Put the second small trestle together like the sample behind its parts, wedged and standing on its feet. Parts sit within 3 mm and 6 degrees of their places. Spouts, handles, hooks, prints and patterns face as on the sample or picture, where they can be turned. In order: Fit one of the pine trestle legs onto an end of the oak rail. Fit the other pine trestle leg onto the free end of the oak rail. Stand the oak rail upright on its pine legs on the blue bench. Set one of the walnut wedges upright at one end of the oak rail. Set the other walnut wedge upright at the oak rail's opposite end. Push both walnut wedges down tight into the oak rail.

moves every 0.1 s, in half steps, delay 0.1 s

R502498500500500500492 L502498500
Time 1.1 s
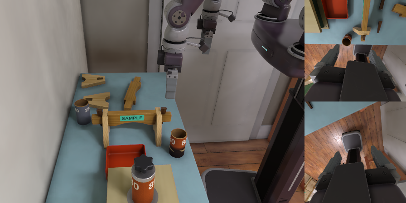C534 R562605507501600500506500600094e587483513 L520606421501600500507500600094e565496424

hold
R502500500500502500500
R502500500500504502500
hold
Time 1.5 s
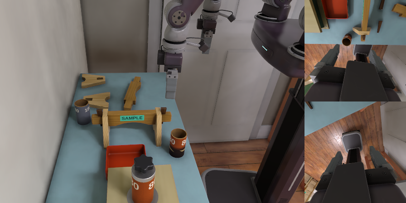C534 R562605507500600500508500600086e587483513 L520606421501600500507500600094e565496424

R504498501500502500500
hold
hold
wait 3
R504498503
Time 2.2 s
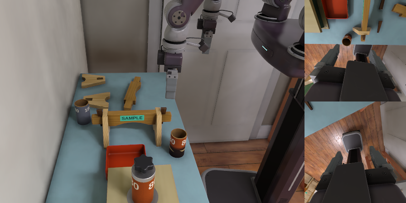C534 R562605507501600500509500600086e587483513 L520606421501600500507500600094e565496424

hold
hold
R502498500
B503500501
B510499504
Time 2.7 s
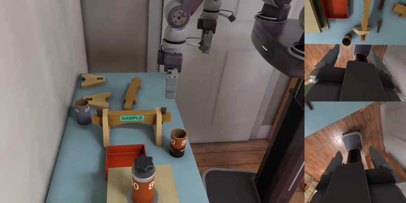C534 R562605508501600500509500600086e587483513 L520606421501600500507500600094e564496424

B521497507
B532496511
B541496514
B548495516
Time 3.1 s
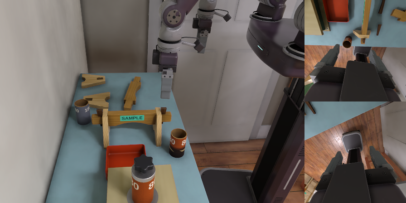C534 R552605507500600500506500600086e574483514 L512606419501600500504500600094e554496424

B554494518
B558494520
B560494521
B561494521
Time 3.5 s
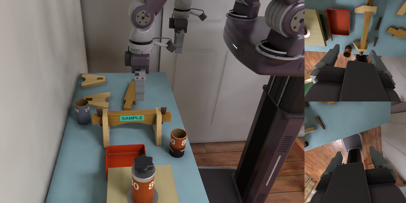C534 R526605506500600500501500600086e547483513 L491606416501600500499500600094e532496423

B559494520
B555495519
B549495517
B542496515
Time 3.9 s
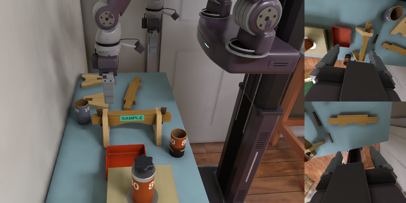C534 R499605503501600500495500600086e521483512 L469606411501600500493500600094e512496420

B533496512
B524497508
B513498504
hold
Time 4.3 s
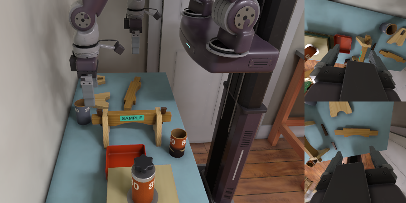C534 R485605500501600500491500600086e510483510 L458606408501600500490500599094e503495419

hold
hold
hold
hold
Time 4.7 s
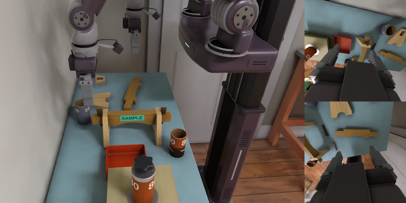C534 R486605500500600500491500600086e510483510 L459606408501600500490500599094e503496419

R477518494
R458534486
R443548479500502500500
R431558475
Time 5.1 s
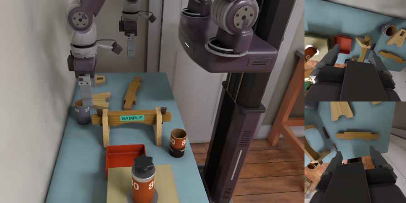C534 R481609499501600500491500600086e505487509 L458606408501600500490500599094e502496419

R426562474
R423562475
R423562475500502502500
R424562473
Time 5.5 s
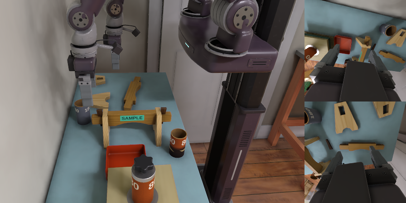C534 R463624493502600501492499600086e489505503 L458606407501600500490500599094e503496419

R426562474
R424562473
R423562475
R429562477
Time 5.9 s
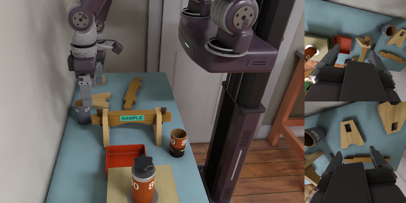C534 R446638487502600501493499600086e480524500 L459606407501600500490500599094e503496419

R450554483
R473544491
R488524498
hold
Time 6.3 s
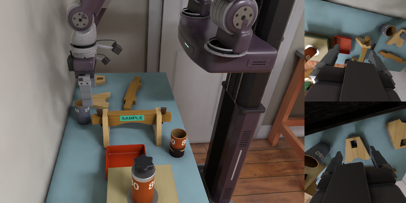C534 R437649484502600501493499600086e477537499 L458606407501600500490500599094e503496419

R502498500500502502500
hold
hold
R494510499
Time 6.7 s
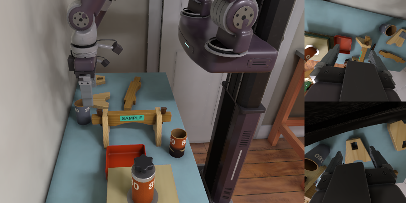C534 R437649484501600501494499600086e477537499 L459606407501600500490500599094e503496419

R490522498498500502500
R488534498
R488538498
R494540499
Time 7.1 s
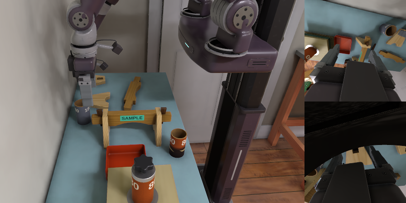C534 R434655483501600500494500600086e476545499 L459606407501600500490500599094e503496419

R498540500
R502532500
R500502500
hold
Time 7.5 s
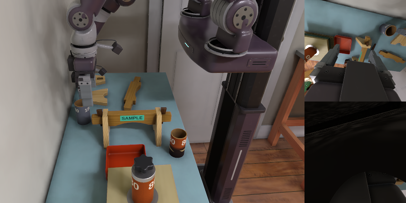C534 R434659483500600500494500600086e476549499 L459606407501600500490500599094e503496419

hold
hold
hold
R502474500
R502452500
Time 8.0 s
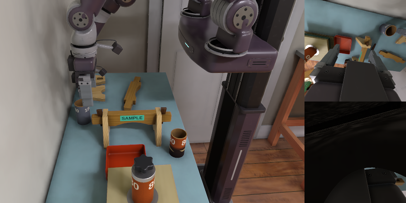C534 R434658483500600500494500600086e476547499 L458606408501600500490500599094e503496419

R504448501
R504458503
R502476502
R502490502500500498500
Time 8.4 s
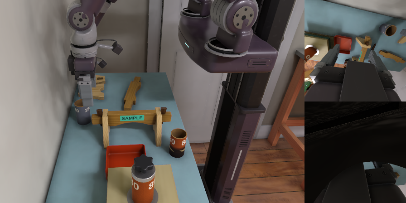C534 R434650483500600500494500600086e476540499 L459606407501600500490500599094e503496419

R502498500
hold
R503498505500500500491 L503500505500498500470
R507496526500496500500 L508508522500490500500
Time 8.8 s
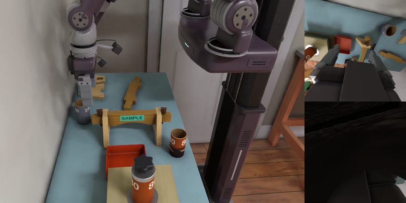C534 R434649483501600500494500600078e476539499 L459606408501600500489500599076e503496419

R511494549500492500500 L514516545500482500500
R517492574500492502500 L518526568500474500500
R520492591500492502500 L519532583500468502500
R520492597500492500500 L524536590500466500500
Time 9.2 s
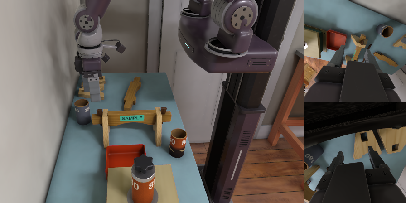C534 R437648497500600499488501599077e475533508 L462612420501600500471500596064e501497426

R520490597500492498500 L524536590500466500500
R521490595502492498500 L524538590502466500500
R521490595502494500500 L524538590502464502500
R523490596502494500500 L524538590502464500500
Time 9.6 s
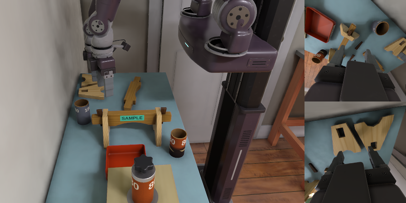C534 R441647517500600499483501598077e475528521 L466621440501600499447501585064e499501438

R521494592 L524536588502466500500
R514508566502496500500 L521528571502474500500
R507518536 L515520550502482500500
R506514513 L508510524502490500500
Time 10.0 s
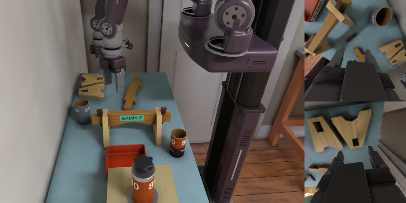C534 R444648532500600499480501598077e475528530 L471627455501600499431501573064e498505448

L503504507
hold
R500496498500500500500
hold
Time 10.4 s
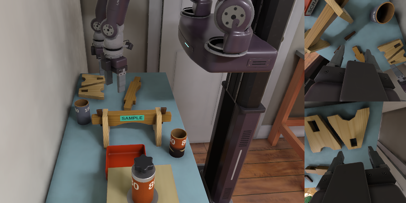C534 R444649532500600500480500598077e475528531 L471628456501600500430500571064e498506449

hold
hold
R502498498 L502498498
R503498496 L505496497
hold
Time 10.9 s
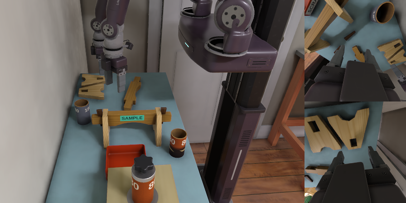C534 R444649532500600500480500598077e475528531 L471628456501600500430500572064e498506449

R503498496
hold
hold
hold
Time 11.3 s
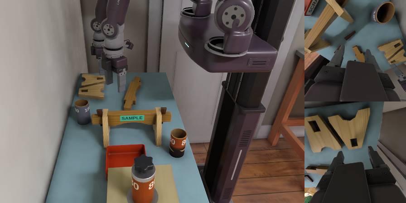C534 R444649532500600500480500598077e475528531 L471627456501600500430500572064e498505449

R500518498
R501536496500502500500
R503542494
R501536496
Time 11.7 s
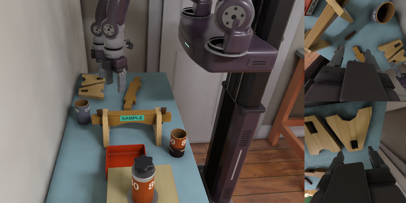C534 R444655531501600500481500598077e474534530 L471627456501600500430500572064e498505449

R500528498
R502522498
R504522499
R502520500
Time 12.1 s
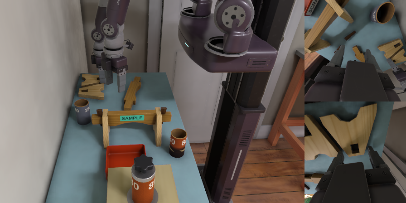C534 R444661531501600500481500598077e473539530 L471627456501600500430500572064e498505449

R502516500
R502510498
R502504498
hold
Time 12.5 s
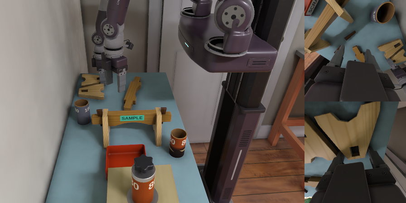C534 R444664531501600500481500598077e473543530 L471627456501600500430500572064e498505449

R500498500500502502460
R500498500500502502460
R502498498500500500460
R502498498500500500490
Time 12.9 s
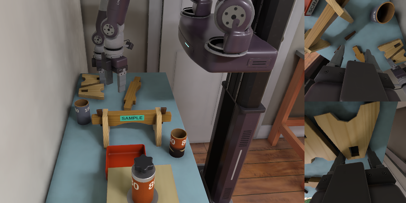C534 R444664531500600500481500598067e473543530 L471627456501600500430500572064e498505449

R502498498500500500490
R502498498500500500490
hold
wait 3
R502470500 L506502511500490500500
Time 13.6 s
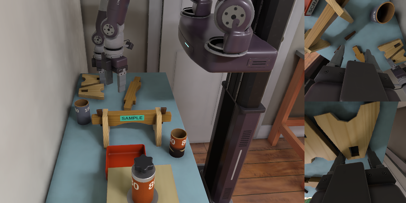C534 R444664531500600500481500598067e473543530 L471627456501600500430500572064e498505449

R506440501500498500500 L511508527500482500500
R522416502500490500500 L519518552498478500500
R536406503500484500500 L526526576498476498500
R542400506500480500500 L528530589500474498500
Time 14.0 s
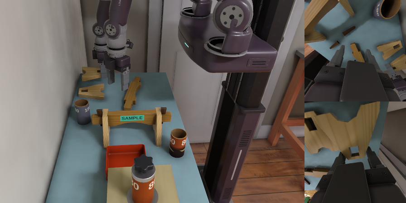C534 R447648532499600500475500597067e476526530 L474631466502600499420502560064e498509458

R540398505500478498500 L526532590500474500500
R532396502500476498500 L522530590500474500500
R527396499501474496500 L522530590502474502500
R521394498501472496500 L522532590504472503500
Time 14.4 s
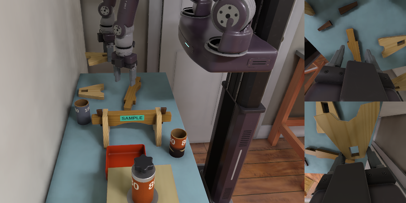C534 R453629533499600500461500592067e482511531 L478637483502600498411503545064e500514468

R518392499500472498500 L522532588504468503500
R518392499500472500500 L520530579504466503500
R518396501500474500500 L518528565504468503500
R514414501500478498500 L511526537504474501500
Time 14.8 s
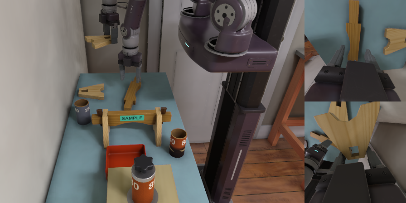C534 R457607533499600500443500582067e494493530 L482645501500600499403501523064e505523481

R510440500500484498500 L504522513504482501500
R507468497 L500512500502490500500
R503488496 L500504498
hold
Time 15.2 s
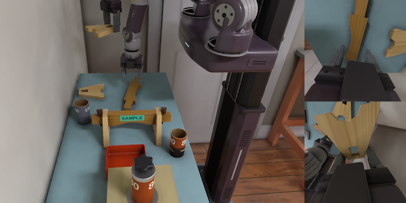C534 R459596533500600500436500576067e503485530 L483649504501600500401501512064e505528484

hold
L503514496
L501530492
L500540492502502502500
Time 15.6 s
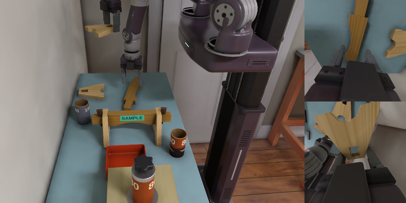C534 R459596533500600500436500577067e503485530 L483652503500600500401501512064e505531484

L499542494
L501542496
L503538496
L502528498
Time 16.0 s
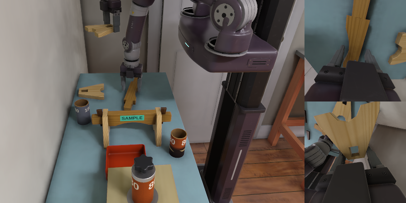C534 R458596533500600500436500577067e503485530 L483661503500600500401500513064e503539485

L502516498
L502506498
hold
hold
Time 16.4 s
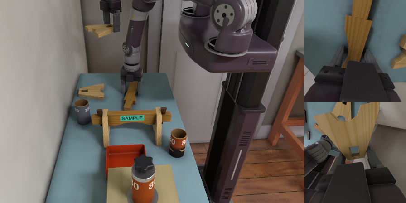C534 R458596533500600500436500577066e503485530 L483664503500600500401500513064e503542485

L502498498500500500460
L502498498500500500460
L502498498500500500460
L502498498500500500490
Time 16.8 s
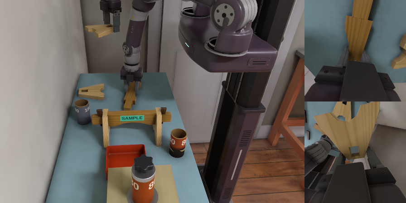C534 R458596533500600500436500577066e503485530 L483664503500600500401500513038e503542485

L502498498500500500490
L502498498500500500490
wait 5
Re500498500 Le507504493
Re498500502 Le514508488
Re498500500 Le517510485
Re498500500 Le517512483
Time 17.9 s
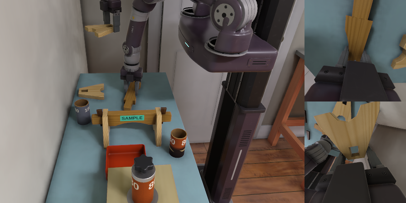C534 R458596533500600500436500577066e503485530 L483664503500600500401500513038e505542483

Re498500500 L500498500e520514481
Re498500500 Le522516480
R503496496500498500500 L502494498e522510482
R506482479500492502500 L502472498503504505500
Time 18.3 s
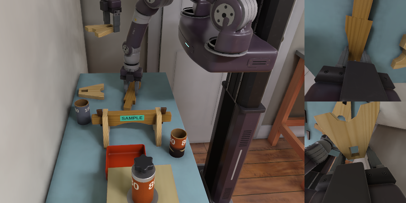C534 R458596533500600500436500577066e502485530 L483664503500600500401500513038e509546480

R510468457498486502500 L500450500505512507500
R514454436498478502500 L495444503509520508500
R514448425498474502500 L490452508512528510500
R509464439498480502500 L488460510514532511500
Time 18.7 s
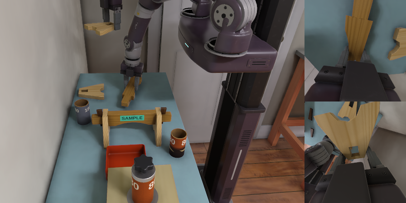C534 R460589523499600499426500568066e509480524 L482655504495600506403494524038e512536476

R507490461496488501500 L486466512512532510500
R503502482498492500500 L483472515510532514500
R503500494 L485476515509532516500
L487478516507532518500
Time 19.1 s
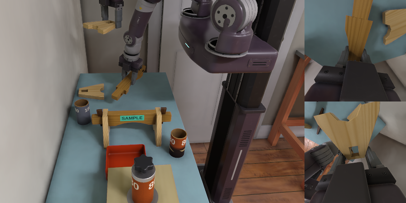C534 R461587516499600498421501561066e510480523 L479649506489598515411484543038e513533474

L489480516504532521500
L491482517504530523500
L489482516504528523500
L488482518501528525500
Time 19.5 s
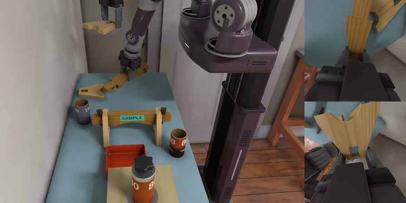C534 R461587516499600498421501561066e510480523 L475645510478595524429468563038e517531471

L488484518500528524500
L488484518499526526500
Re500498500 L488484520499526526500e492486523
L490486519499526528500
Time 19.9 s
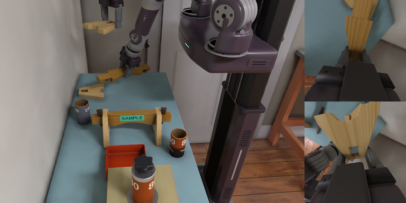C534 R461587516499600498421501561066e510480523 L472642515466589530451457576038e517529474

L492484519499524528500
L492484519497522528500
L491484517496522530500
L491484515498522530500
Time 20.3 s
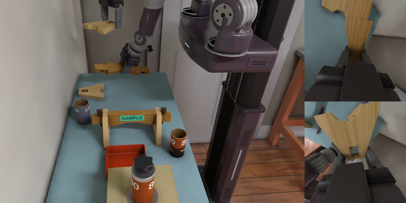C534 R461587516499600498421501561066e510479523 L470639519456583535473451583038e518529476

L492484513498522530500
L492484513498522530500
L492484511498520532500
L494482509500518533500
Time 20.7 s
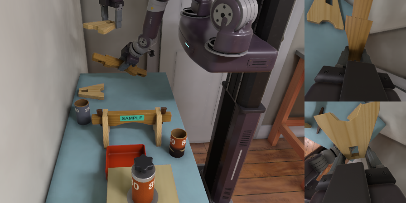C534 R461587516499600498421501561066e510479523 L468636522445572542499449586038e519531477

L495482507500518533500
L495484505500518533500
L496484501500516535500
L496482499500514535500
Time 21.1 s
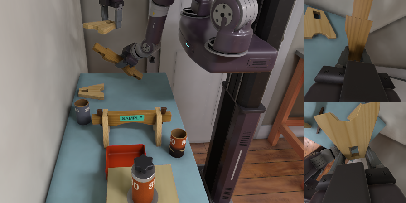C534 R461587516499600498421501561066e510479523 L465633524434556551526453584038e520536477

L496482497500514535500
L496484497499512536500
L499486496499510536500
L499486496499510536500
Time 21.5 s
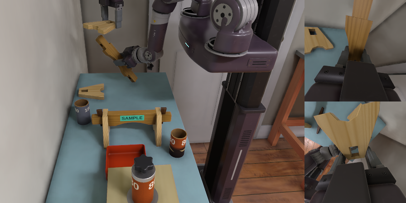C534 R461587516499600498421501561066e510479523 L464630524427537558545463581038e520542476

L499486496499508536500
L501486496497506536500
L501488496495506538500
L501492496495504538500
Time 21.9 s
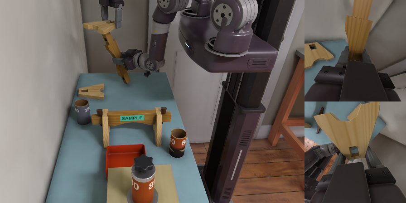C534 R461587516499600498421501561066e510479523 L464627524424521561557476579038e520549476

L501498496493502535500
L502502498494500529500
L502506498496500522500
L502504498498500512500
